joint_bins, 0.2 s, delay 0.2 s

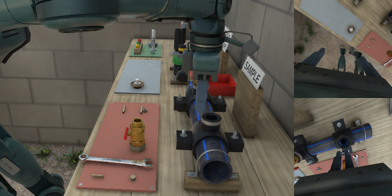R joints 109 48 -113 88 -77 82 -118, 513 -289 145, 0 0 -100, -43 -90 0, 12. L joints 109 49 -87 108 -73 103 -119, 415 204 263, 0 0 -100, 0 -100 0, 110. Torso joints 409. Base. Camera 237 -776 413, 27 86 -42, 95 -30 1

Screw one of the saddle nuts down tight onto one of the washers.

117 114 127 93 132 125 103 0 128 128 128 128 128 128 128 255 128 128 128 128
